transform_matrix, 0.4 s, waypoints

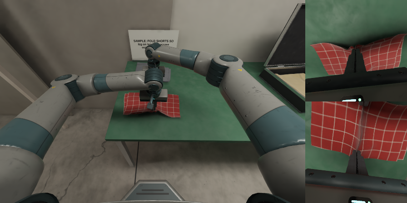R 705 -6 50, -7 0 -100, 2 100 0, 2. L 553 -4 53, 23 0 -97, 2 100 0, 2. Base. Head 0 49. Camera 135 0 587, 66 0 -75, 0 -100 0
right matrix: -0.998 0.019 -0.066 0.705 0.019 1.000 -0.001 -0.006 0.066 -0.002 -0.998 0.050; gripper: 0.002
left matrix: -0.974 0.022 0.227 0.553 0.023 1.000 0.000 -0.004 -0.227 0.005 -0.974 0.053; gripper: 0.002
base: 0.000 0.000 0.000
head: 0.000 0.849

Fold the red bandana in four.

right matrix: -0.998 0.018 -0.068 0.706 0.018 1.000 -0.001 -0.006 0.068 -0.002 -0.998 0.091; gripper: 0.005
left matrix: -0.974 0.022 0.225 0.551 0.023 1.000 0.001 -0.004 -0.225 0.006 -0.974 0.093; gripper: 0.000
